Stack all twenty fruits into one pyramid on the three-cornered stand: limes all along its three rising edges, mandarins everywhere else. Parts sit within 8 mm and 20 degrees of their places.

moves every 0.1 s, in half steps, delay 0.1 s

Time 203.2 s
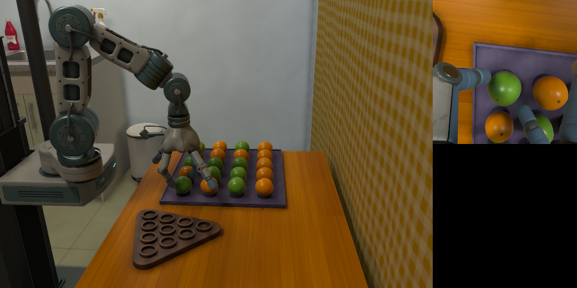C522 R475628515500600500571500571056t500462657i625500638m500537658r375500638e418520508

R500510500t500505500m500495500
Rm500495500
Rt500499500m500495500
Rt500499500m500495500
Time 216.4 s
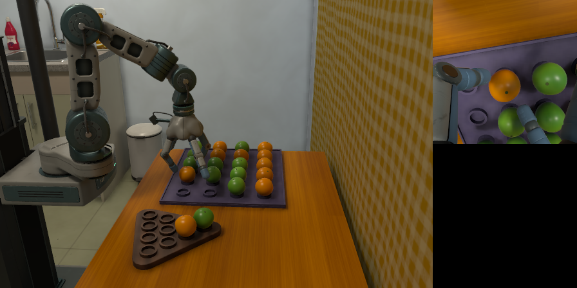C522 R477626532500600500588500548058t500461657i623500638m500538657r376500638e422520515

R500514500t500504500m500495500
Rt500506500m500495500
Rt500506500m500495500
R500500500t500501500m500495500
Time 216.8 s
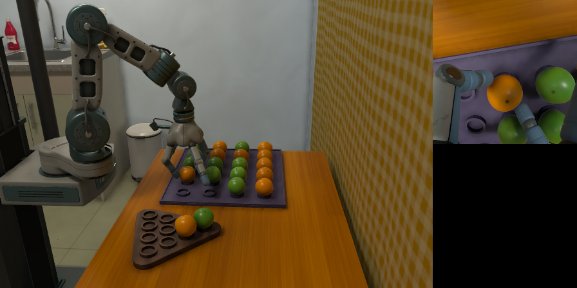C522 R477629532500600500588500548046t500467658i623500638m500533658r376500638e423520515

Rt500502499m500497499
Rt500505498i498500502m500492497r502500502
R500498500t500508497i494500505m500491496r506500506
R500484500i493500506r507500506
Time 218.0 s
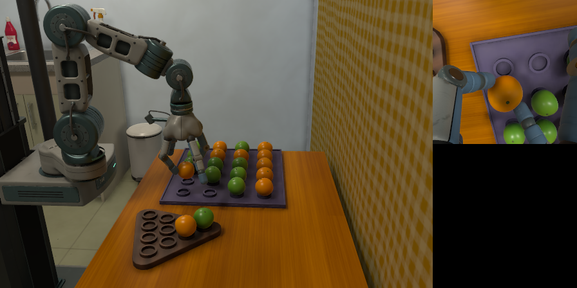C522 R478617512500600501587500549042t500469657i608500650m500531657r392500651e413519508

R505488396498498499500
R504492395i495500503m500491497r502500501e505504467
R504496398e510506464
R502504409i497500502r502500501
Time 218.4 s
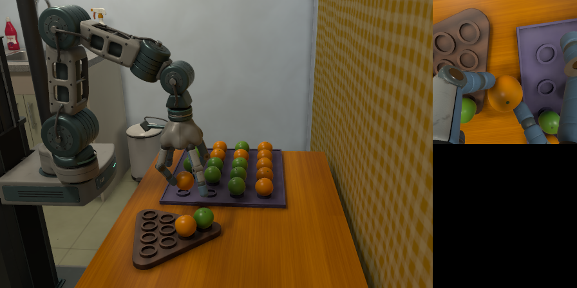C522 R479615487500600501586500551041t500470657i600500654m500530657r396500653e415520500

R503510426497498500500
R503516450m500492497r502500501
R501522472
R499516489
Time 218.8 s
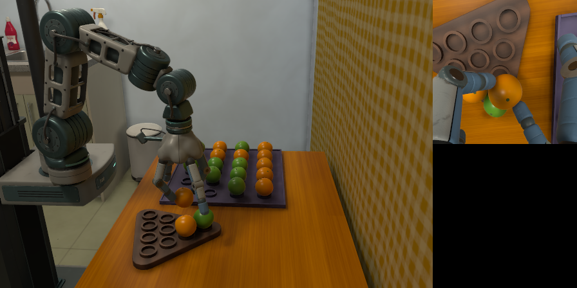C522 R479617473500600500586500552040t500470657i597500656m500529657r398500654e418522496

Rr502500501
hold
hold
R502512501
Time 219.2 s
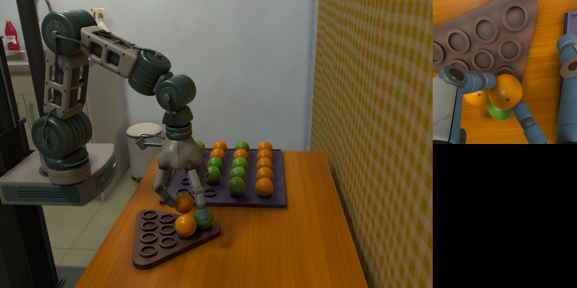C522 R479619472500600499586500552040t500470657i597500656m500529657r399500655e419522496

R502524501
R502530501
R500528500
R500522500
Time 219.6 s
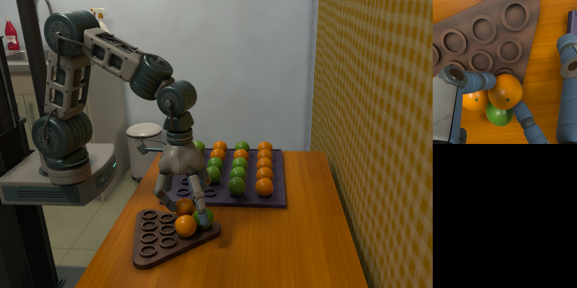C522 R479624472500600499586500552040t500470657i597500656m500529657r400500655e421523495

R500516500t500503499m500494498r501500500
R500508500t500501500m500498499
R500502500501500498500t500499500m500501500r499500500
Rt500497500m500503500r499500500
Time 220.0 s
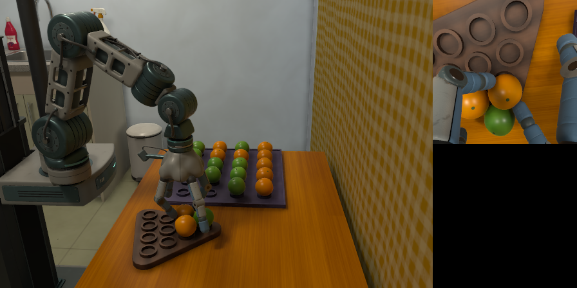C522 R479627472500600500586500552041t500469657i597500656m500529657r401500655e422523494

Rt500495500m500505500
Rt500492500i513500493m500509500r489500493
Rt500494500i517500490m500507500r487500492
Rt500497500i521500487r486500491
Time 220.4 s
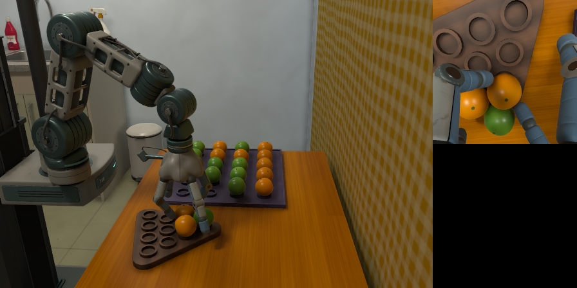C522 R479627472500600500586500552054t500463657i602500654m500536657r395500652e422523494

R500498500i514500490r487500490
R500484500i511500491r490500492
R502468501500502500500r491500493
R513456509500508500500i504500496
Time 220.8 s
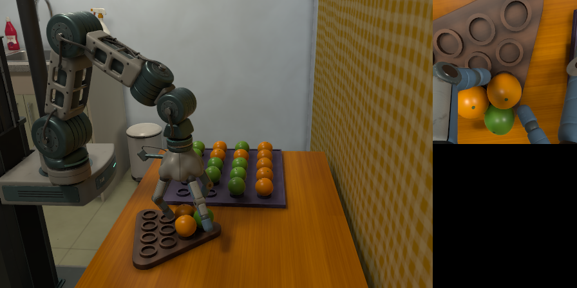C522 R479624472501600500586500551058t500461657i620500641m500539657r380500642e421522495

R528450519500518500500r497500497
R545458531499526502500i502500498
R552472537500532503500i501500499
R558484540502536501500
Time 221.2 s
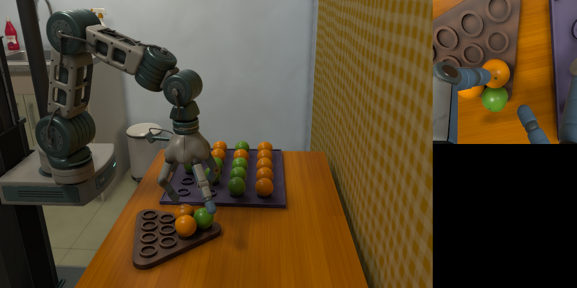C522 R486615477500600500592500538058t500461657i624500639m500539657r376500638e424522499

R558490540500538500500
R558494540498536499500
R558496540500536500500
R558498540501536498500
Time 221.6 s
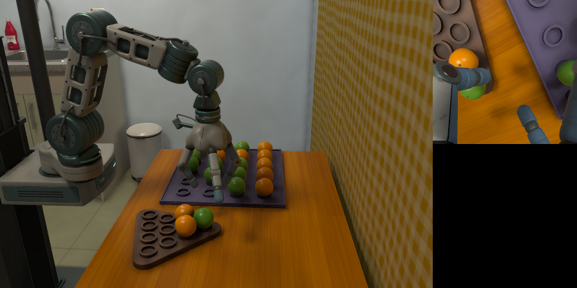C522 R499613486500600500599500512058t500461657i624500638m500539657r376500638e434524502

R560500541501536498500
R558502540500536500500
R558502540500536500500
R558502540498536499500
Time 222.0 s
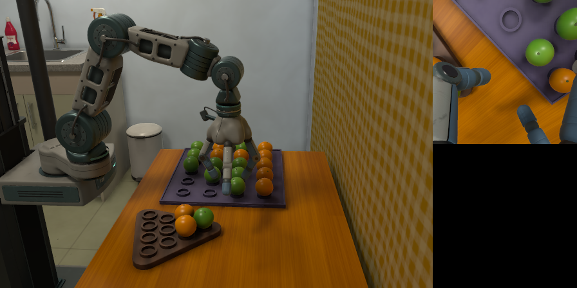C522 R511613494499600500599501485058t500461657i624500638m500539657r376500638e445527507

R558504540498536499500
R558506540500536497500
R557510538501534498500
R549512535500532500500
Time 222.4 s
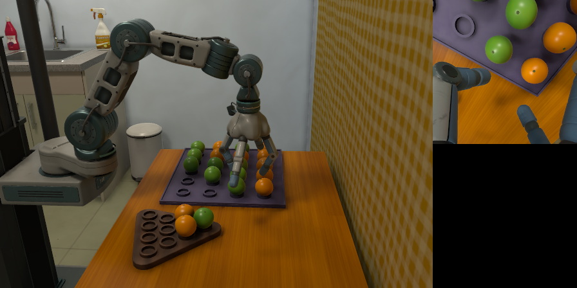C522 R523614503500600500591500459058t500461657i624500638m500539657r376500638e456531512

R543518529500526500500
R531522522500518497500
R518522513500512497500
R509514505
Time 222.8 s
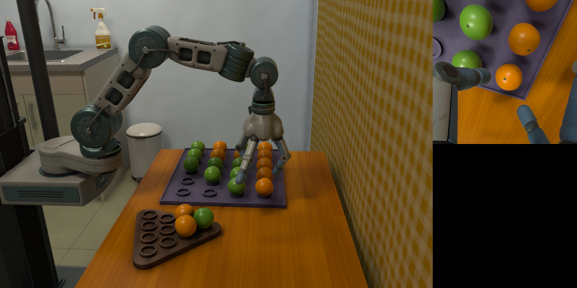C522 R532618508500600500583500444058t500461657i624500638m500539657r376500638e462535515

hold
hold
hold
hold
R498518499
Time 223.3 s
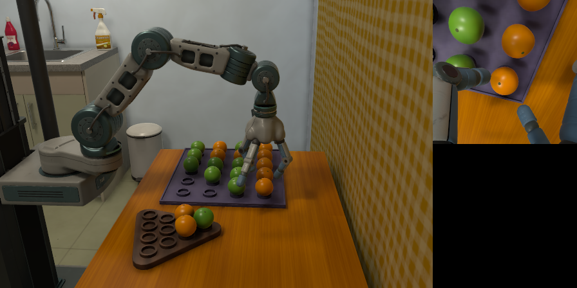C522 R532619509500600500582500443058t500461657i624500638m500539657r376500638e463535515

R498536499
R500544500
R500538500t500504500m500496500e509514492
R500526500
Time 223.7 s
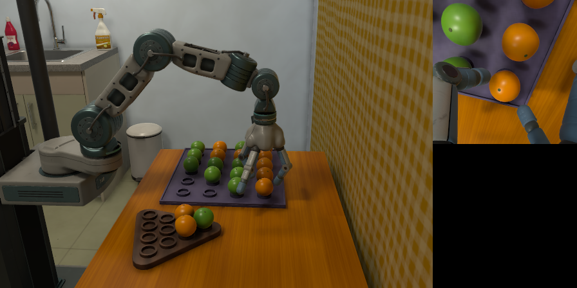C522 R532626509500600500582500443058t500461657i624500638m500539657r376500638e464538514

R501514498
R500506500t500504500m500496500
Rm500496500
Rt500504500m500496500
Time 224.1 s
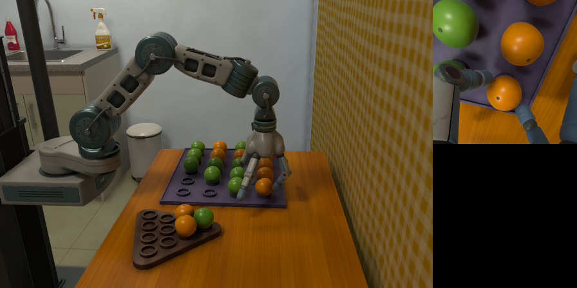C522 R532629508500600500582500443048t500466657i624500638m500534657r376500638e465538514

Rt500499500m500496500
Rt500501500m500498500
R500498500t500504499i497500503m500494498r502500502
R499486502t500506498i493500506m500492497r506500506
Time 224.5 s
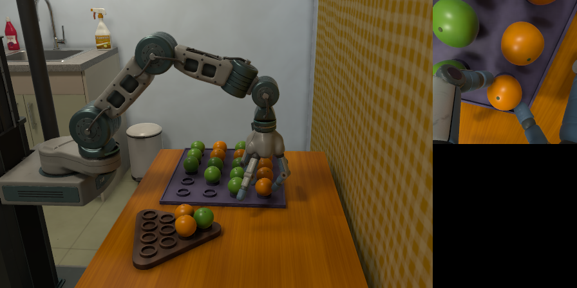C522 R532629508500600500582500443045t500467657i623500639m500532658r376500639e465538514

R494470498500502500500r507500506
R479456485503506500500t500506498i493500505m500491497r508500506
R461452472505512497500i493500505r507500506
R439454458507516495500i493500505r507500505
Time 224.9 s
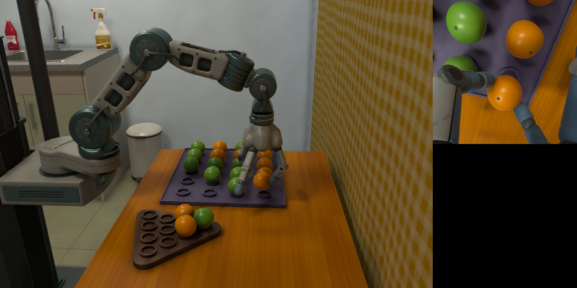C522 R528621505502600502579500439043t500469657i615500645m500531657r385500646e459534512

R424460447508520494500i493500505r507500505
R416468441509522492500i493500505r506500504
R412474440509524492500i493500504r506500504
R412478440509524492500i493500504r505500503
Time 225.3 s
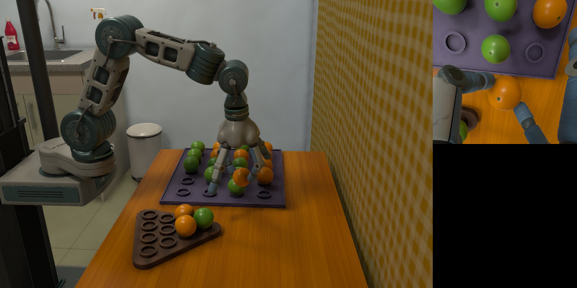C522 R511614494508599507568499427042t500469657i607500651m500531657r392500651e440525505

R413480441509524492500i494500503
R412480440509524492500i494500503
R412478440507524492500i494500503r502500501
R412480440507524492500e414488486
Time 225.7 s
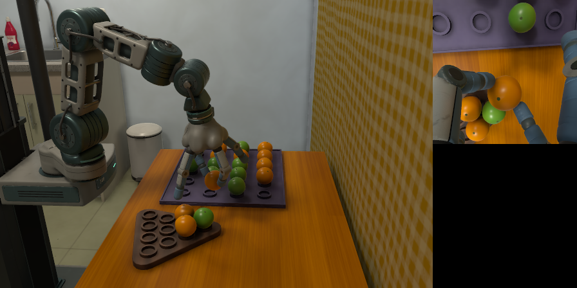C522 R493610481517598510554500416042t500469657i600500655m500531657r396500653e420520501

R413486441506524490500r503500501
R412498440506524490500
R417512444505524491500r503500501
R433532452505518494500r504500502
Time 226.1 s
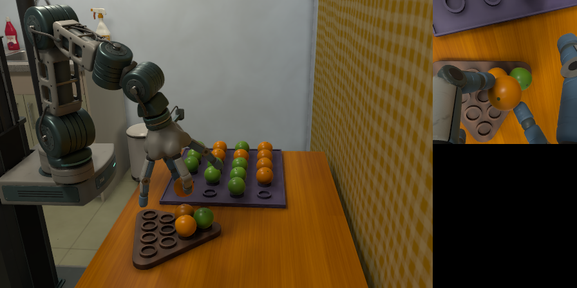C522 R475609469526596510538500408042t500469657i598500656m500531657r399500654e404519500

R452546467504512495500
R473546482501508498500
R490536494
R498520499
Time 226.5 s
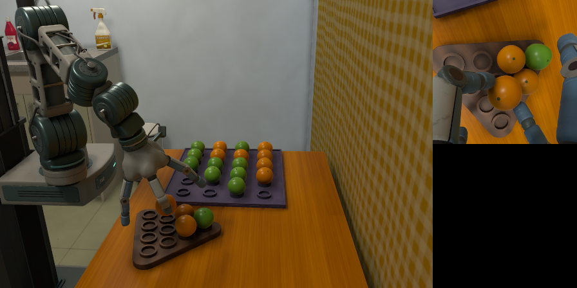C522 R468618464529595510532501405042t500469657i598500656m500531657r402500656e403519497

hold
hold
hold
hold
R500512500
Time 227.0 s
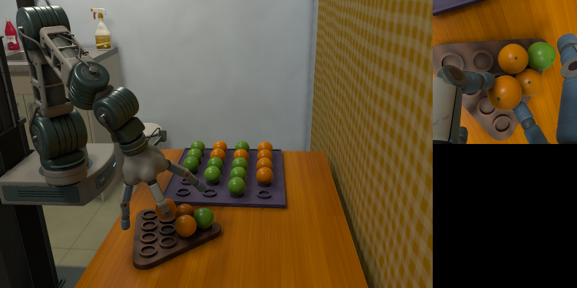C522 R468619464529595510533500405042t500469657i598500656m500531657r402500656e403519496

R499526502498500499500
R499532502
R499528502
R500522500
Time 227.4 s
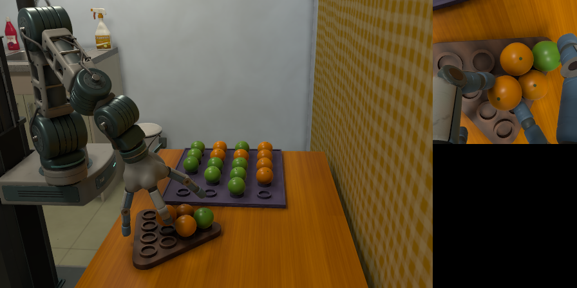C522 R468625464529595510533500405042t500469657i598500656m500531657r402500656e405520494

R500518500t500503499m500493498
Rt500501500m500498500
Rt500499500m500501500
Rt500497500m500503500
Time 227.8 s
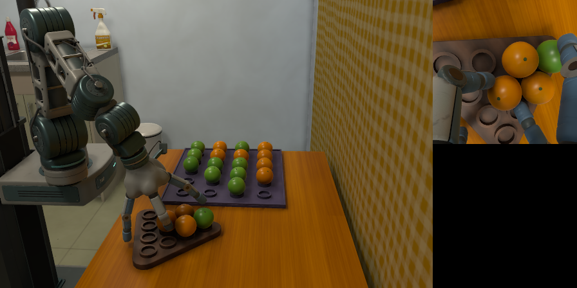C522 R468627464529595510533500405044t500468657i598500656m500532658r402500656e407520493

Rt500495500m500505500
Rt500494500i513500493m500506500r487500493
Ri517500490r483500490
Ri517500489r483500490
